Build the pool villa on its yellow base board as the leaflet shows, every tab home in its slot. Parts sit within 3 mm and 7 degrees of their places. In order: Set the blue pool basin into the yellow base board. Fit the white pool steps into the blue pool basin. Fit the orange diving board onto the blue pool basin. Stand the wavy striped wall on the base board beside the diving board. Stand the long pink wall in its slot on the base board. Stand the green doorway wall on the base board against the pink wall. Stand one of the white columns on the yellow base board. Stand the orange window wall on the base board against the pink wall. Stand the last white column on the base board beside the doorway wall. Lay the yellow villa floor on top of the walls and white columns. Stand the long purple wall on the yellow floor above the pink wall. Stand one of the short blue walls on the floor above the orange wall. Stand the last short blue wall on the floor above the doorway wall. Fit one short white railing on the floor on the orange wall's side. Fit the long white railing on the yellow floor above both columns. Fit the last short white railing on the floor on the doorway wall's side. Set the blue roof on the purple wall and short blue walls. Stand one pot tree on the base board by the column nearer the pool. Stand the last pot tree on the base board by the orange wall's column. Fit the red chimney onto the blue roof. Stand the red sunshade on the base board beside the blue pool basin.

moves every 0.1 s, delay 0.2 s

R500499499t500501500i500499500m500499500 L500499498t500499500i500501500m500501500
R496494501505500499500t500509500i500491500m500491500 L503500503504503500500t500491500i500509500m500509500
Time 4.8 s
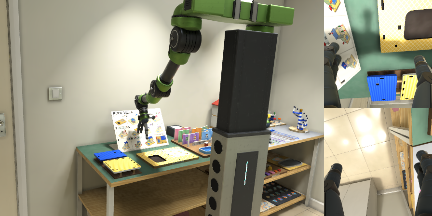C511 R683632710499600500461500592126t500425646i512574647m488574647e639567649 L473631699500600500539500408126t500575645i512426647m488426647e497545640

R490485504512499498500t500512500i500488500m500488500 L507501511509508500500t500488500i500512500m500512500
R483475506519501498500t500511500i500489500m500489500 L511501518515513500500t500489500i500511500m500511500
R477467508523503499500t500510499i500490499m500490499 L514500522518517500500t500492500
R475464509525506501500t500511500i500489500m500489500 L516498522519518500500t500490501i500508501m500508501
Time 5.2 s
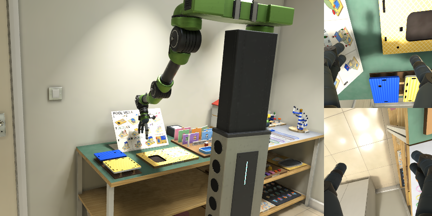C511 R682630712501600506461495592111t500435646i512563647m488563647e638568647 L474632701500600504535504406112t500565646i512436647m488436647e498546639

R475463510525509503500t500511500i500489500m500489500 L517496521519519501500t500498500i500503500m500503500
R476465511523512505500t500512500i500488500m500488500 L518494520518519501500t500491501i500507501m500507501
R477467511522514508500t500511500i500489500m500489500 L519492518518520501500t500478500i500517501m500517501
R479470510521515510500t500511500i500489500m500489500 L520489517518520502500t500497500i500502500m500502500
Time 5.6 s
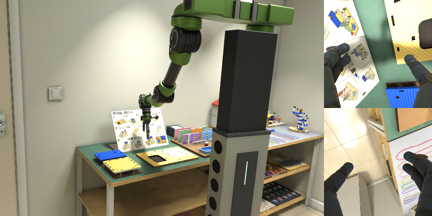C511 R675619716503595531467472590086t500448646i512551647m488551647e632570637 L479631708503597523517522404097t500557646i512443647m488443647e503552634

R481472509520516511500t500511500i500488500m500488500 L521488514517521502500t500508499i500495499m500495499
R482474507518516512500t500512500i500488500m500488500 L521486512517521503500
R484476507517517513500t500512500i500488500m500488500 L521485510516521503500t500507499i500495499m500495499
R484478507515517515500t500512500i500488500m500488500 L521484508516521504500
